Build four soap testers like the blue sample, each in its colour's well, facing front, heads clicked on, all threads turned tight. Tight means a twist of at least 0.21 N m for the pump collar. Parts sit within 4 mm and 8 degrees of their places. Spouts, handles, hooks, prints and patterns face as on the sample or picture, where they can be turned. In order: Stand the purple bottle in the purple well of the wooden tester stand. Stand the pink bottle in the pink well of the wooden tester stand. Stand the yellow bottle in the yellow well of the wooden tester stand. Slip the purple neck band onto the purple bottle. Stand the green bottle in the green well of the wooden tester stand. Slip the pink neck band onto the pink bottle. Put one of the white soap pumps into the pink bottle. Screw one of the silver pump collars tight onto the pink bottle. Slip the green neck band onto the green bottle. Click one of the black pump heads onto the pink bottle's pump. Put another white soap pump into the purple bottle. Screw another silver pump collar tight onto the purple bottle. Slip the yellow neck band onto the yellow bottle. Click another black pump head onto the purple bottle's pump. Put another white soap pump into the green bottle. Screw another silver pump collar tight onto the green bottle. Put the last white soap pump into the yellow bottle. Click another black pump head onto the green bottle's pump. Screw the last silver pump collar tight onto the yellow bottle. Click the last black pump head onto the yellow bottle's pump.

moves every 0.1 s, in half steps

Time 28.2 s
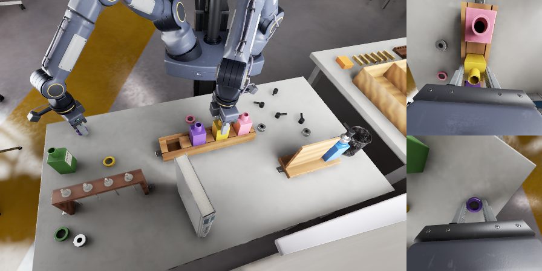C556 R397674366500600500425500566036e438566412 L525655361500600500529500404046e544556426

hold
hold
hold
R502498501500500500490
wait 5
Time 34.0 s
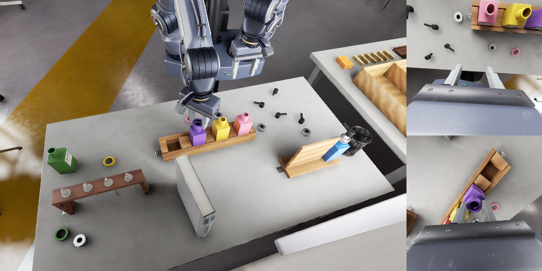C556 R505643354500600500412500547036e488548422 L543630400500600500404500472059e582534457

R499502502500462500500
R499502502500462500500
R499500502500462500500
R499500502500462500500
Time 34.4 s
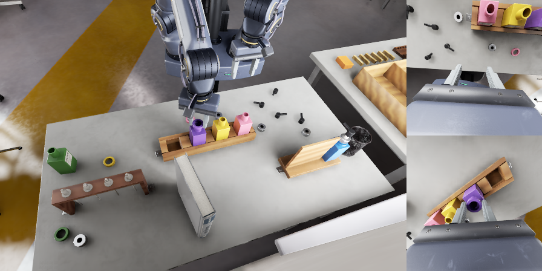C556 R505644354500600500402500520036e485549421 L543630400500600500404500472059e582534457

R502502501500462500500
R499502502500464500500
R499500502500478500500
hold
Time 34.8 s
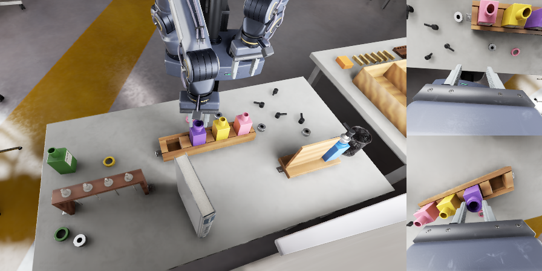C556 R505644354500600500400500499036e483549420 L543630400500600500404500472059e582534457

hold
R501514503
R501526503
R499528502
